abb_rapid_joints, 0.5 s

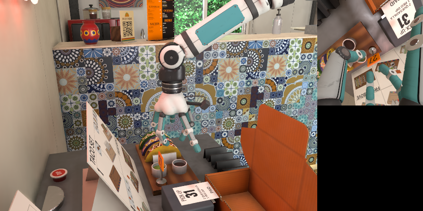R joints 19 60 63 1 57 -20, 711 -225 1004, 0 1 -100, 100 0 0, 41, tips 0 -29 147, 110 -36 132, 17 23 146, -17 23 146, -111 -36 130. Torso joints 832. Base. Camera 931 481 1360, -23 -92 -32, -97 25 -2
MoveAbsJ [19.3,59.9,62.7,0.5,57.3,-19.8], vmax, fine, tool0;
g_MoveTo 41.5;
Set_thumb [0.0,-29.2,146.5];
Set_index [110.2,-35.8,131.7];
Set_middle [16.9,23.0,146.2];
Set_ring [-16.7,23.0,146.3];
Set_little [-111.4,-36.3,130.1];
Set_torso [832.4];
Set_base [0.0,0.0,0.0];

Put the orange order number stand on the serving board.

MoveAbsJ [19.4,49.5,76.8,0.5,54.0,-19.9], vmax, fine, tool0;
g_MoveTo 49.7;
Set_thumb [0.0,-32.1,146.5];
Set_index [113.1,-36.8,128.7];
Set_middle [19.4,26.2,146.2];
Set_ring [-19.1,26.2,146.3];
Set_little [-111.8,-36.4,129.6];
